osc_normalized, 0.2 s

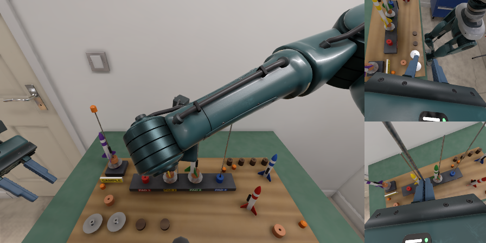R 399 12 295, 70 -11 -71, -14 -99 1, 3. L 311 323 258, -18 -68 -71, -97 26 0, 34. Base. Head 0 35. Camera 117 -1 576, 82 -1 -57, -1 -100 0

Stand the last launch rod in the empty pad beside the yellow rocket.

[0.073, 0.265, -0.132, 0.006, -0.008, 0.346, 0.99, 0.000, 0.000, 0.000, 0.000, 0.000, 0.000, 0.37, 0.000, 0.000, 0.000, 0.000, 0.000]
